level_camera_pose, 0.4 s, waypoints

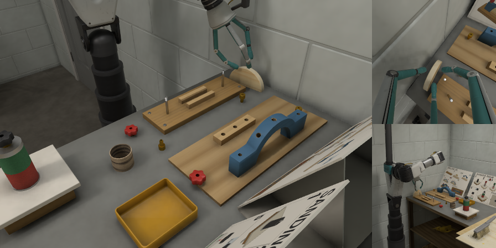R 171 429 859, 49 87 -6, -64 30 -70, 48, tips 0 -30 200, 26 15 200, -26 15 200. Camera 517, -2 62 79, 100 4 0
R543607465549587494436530430048t500500500i500500500m500500500

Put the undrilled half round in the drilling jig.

R544617465549587494436531429042t500501499i498499499m502499499
